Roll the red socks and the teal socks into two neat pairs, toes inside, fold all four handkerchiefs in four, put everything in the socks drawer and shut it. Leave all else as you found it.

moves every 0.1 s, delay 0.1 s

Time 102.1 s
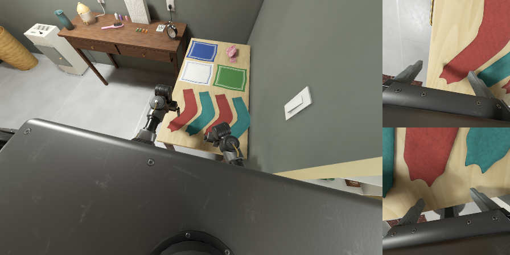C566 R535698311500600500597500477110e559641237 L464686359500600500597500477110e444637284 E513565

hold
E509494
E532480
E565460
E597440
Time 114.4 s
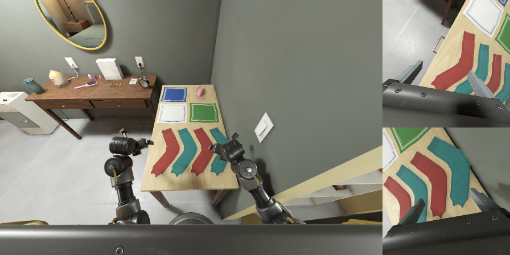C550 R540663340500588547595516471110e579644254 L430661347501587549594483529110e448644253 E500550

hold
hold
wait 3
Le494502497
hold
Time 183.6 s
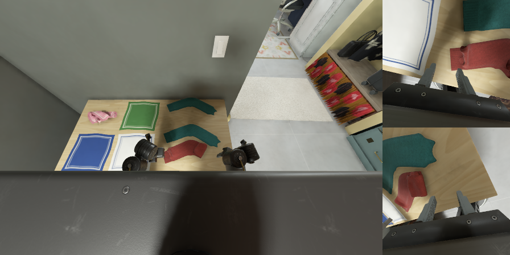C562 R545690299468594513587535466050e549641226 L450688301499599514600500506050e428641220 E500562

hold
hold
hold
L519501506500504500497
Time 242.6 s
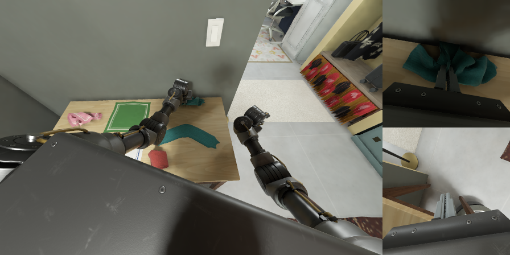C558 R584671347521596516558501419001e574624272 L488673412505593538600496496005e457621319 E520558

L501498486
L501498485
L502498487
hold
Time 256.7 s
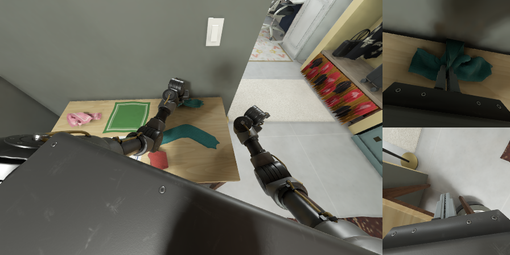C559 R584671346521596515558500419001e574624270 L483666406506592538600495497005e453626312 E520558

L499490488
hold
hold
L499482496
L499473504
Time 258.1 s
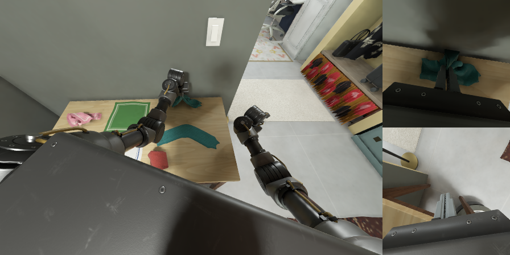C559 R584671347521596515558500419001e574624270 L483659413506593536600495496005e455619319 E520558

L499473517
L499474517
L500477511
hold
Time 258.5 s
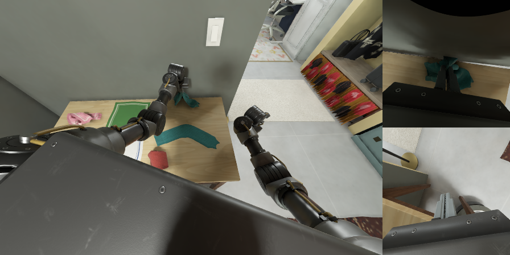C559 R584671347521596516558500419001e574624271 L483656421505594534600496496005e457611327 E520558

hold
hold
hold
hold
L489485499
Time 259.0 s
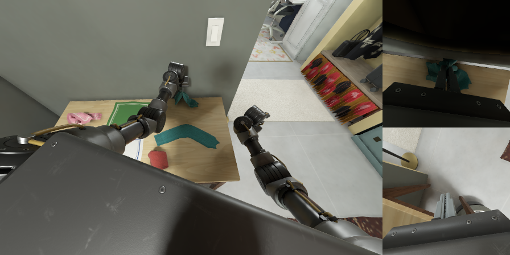C559 R584671347521596516558500419001e574624271 L483655421505594534600496496005e457611327 E520558

L478489497
L472493496
L472493497
L478491498
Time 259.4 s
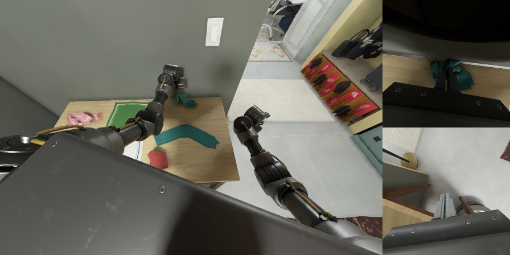C559 R584671347521596516558500419001e573624271 L475658420507593535600494495005e453615325 E520558

R498497497 L485488499
R497497498
L489486498
hold
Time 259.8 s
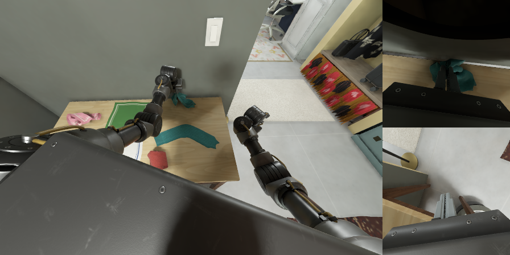C559 R583671347521596516558500419001e573624271 L473658420507593535600494495006e452616324 E520558

hold
L482496498
R499497496 L474505497
L469511496
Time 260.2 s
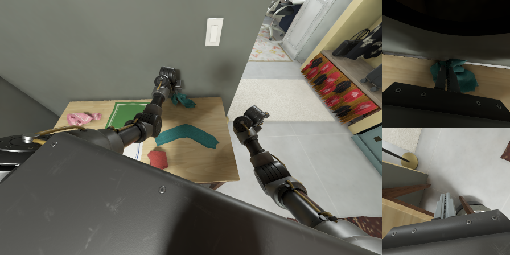C558 R583671347521596516558501419001e573624271 L470662420508593536600494494006e450617324 E520558

R499497497 L470512496
L475506497
L480499497
R497497498 L482494497
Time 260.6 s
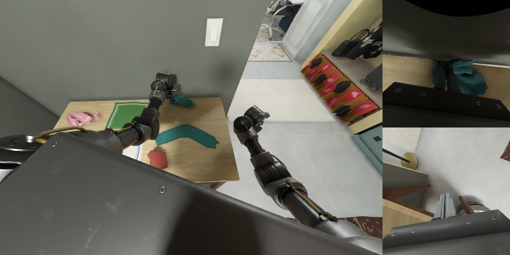C558 R584671347521596516558501419001e572624271 L466667420509592537600493494007e448619322 E520558

hold
hold
L481501497
L480508496
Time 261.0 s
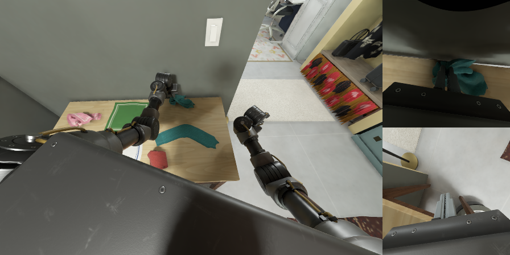C558 R583671347521596516558501419001e572624271 L466667420509592537600493494007e448619322 E520558

L479511495
L479511495
L480508495
R497498499 L481503496
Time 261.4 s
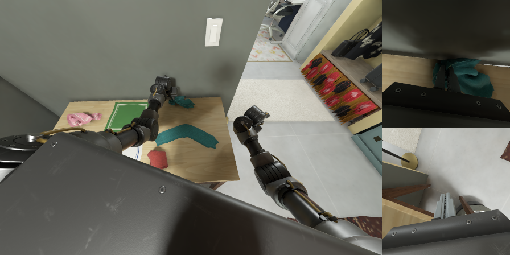C558 R583671347521596516558501419001e572624272 L464672419509592538599493493007e447620321 E520558

hold
hold
hold
L494499492
L506498488
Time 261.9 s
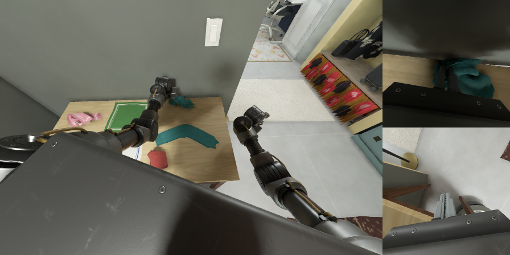C558 R583671347521596516558501419001e572624272 L464672419509592538600493493007e448621321 E520558

L514498486
L519498486
R500498499 L523501486
R501499499 L525503486
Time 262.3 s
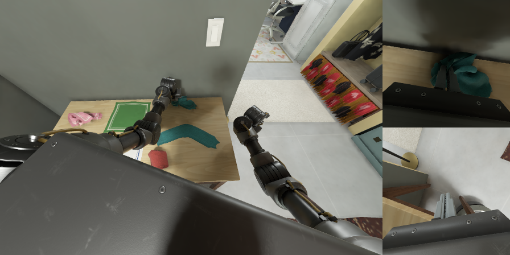C558 R584671348521596516558501419001e574624272 L474672415507592538600495496005e452623318 E520558

L527504486
R501500498 L527504487
L524502490
L518501492
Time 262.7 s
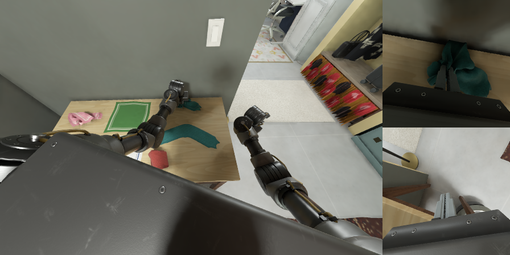C558 R585671347522596516558501419001e574624272 L485673410505593537600496497005e456624316 E520558

L514500493
R499499500 L513500492
R499499500 L509499493
hold
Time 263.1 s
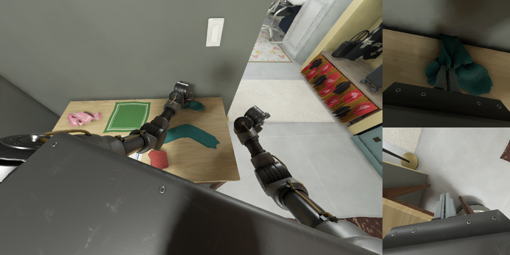C558 R585671347522596516558500419001e574624271 L490674408505592538600496497005e457624315 E520558

R500499499 L503498495
R500499499
L503499495
L504499493
L505500490
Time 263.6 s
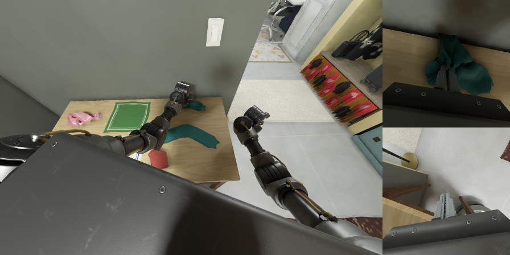C558 R584671347522596516558500419001e574624272 L490674407505592538600496497005e457624315 E520558

L505500489
L505500490
hold
hold
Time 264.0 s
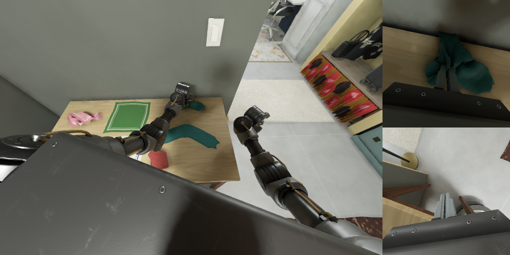C558 R584671347522596516558500419001e574624271 L490674406505592539600496498005e457625313 E520558

L506499489
L507498486
hold
L506499488
hold
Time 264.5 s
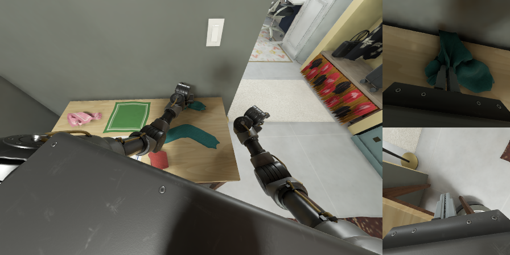C559 R584671347522596516558500419001e574624271 L491674405504592539600496498005e457626312 E520558

hold
hold
L508498486
L509498483
L508498483
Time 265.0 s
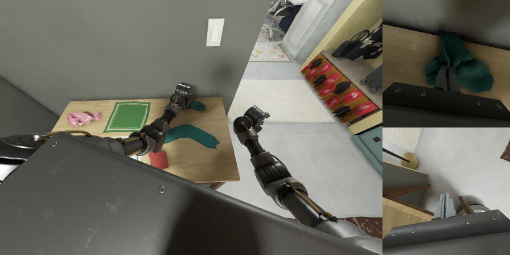C559 R584671347522596516558500419001e574624271 L491674405504592540600496498005e456626311 E520558

hold
hold
hold
L510498482
L510498479
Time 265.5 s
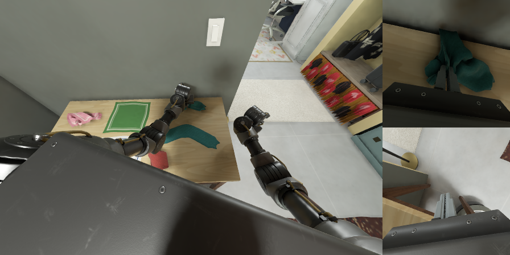C559 R584671347522596516558500419001e574624271 L491674404504592540600496499005e456626311 E520558

L510498480
hold
L510497482
hold
hold
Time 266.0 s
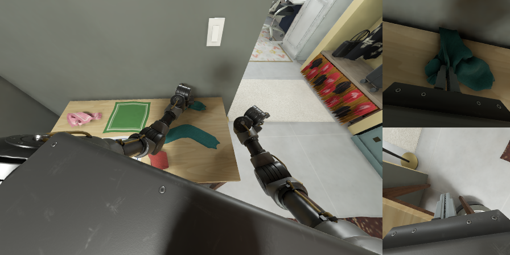C559 R585671347522596516558500419001e575624270 L491674403504591540600496499005e456627310 E520558

L511497479
L512497476
hold
L511497478
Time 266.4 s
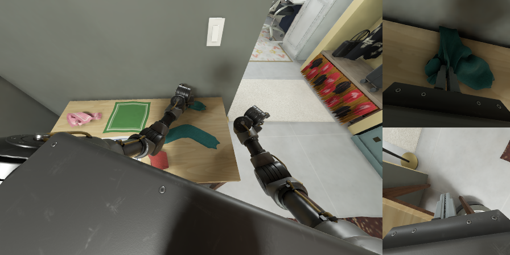C559 R585671346522596515558500419001e575624270 L491674402504591541600496499005e455628308 E520558

hold
hold
L504495494
L497493508
L492490519
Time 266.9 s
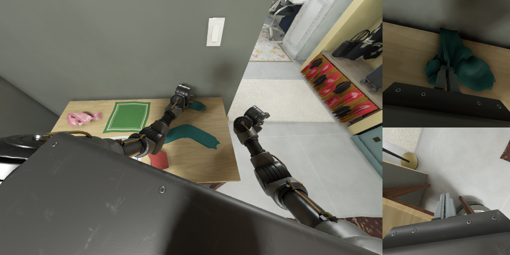C558 R584671347522596516558500419001e574624271 L490673406504592539600496498005e456625313 E520558

L486491527
L479494525
R499500502 L473496520
R498500501 L471496515
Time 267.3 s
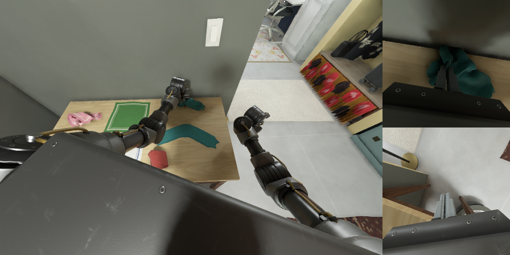C558 R584671347521596516558501419001e574624272 L483671415505593537600496496005e456620320 E520558

L473494513
L484497507
R501500500
R502500500 L501500500
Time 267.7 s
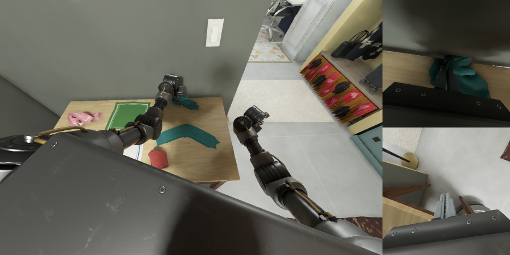C558 R584671348521596516558501419001e574624272 L474670420506593537600495496005e453618324 E520558

hold
hold
hold
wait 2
L512504486
